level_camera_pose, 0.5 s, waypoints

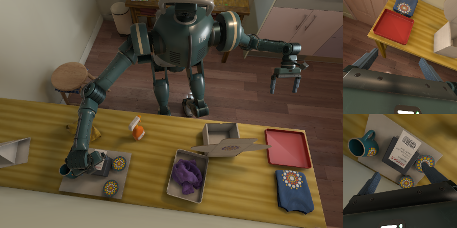R -367 828 129, -17 98 6, 80 10 59, 110. L 593 777 506, 3 71 -71, -100 0 -4, 110. Base. Camera 979, 0 90 43, 100 0 0
R408707282483598506580510559110 L648694376503571429400500496110 B500500500

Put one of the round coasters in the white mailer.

R419712286476597502540508591107
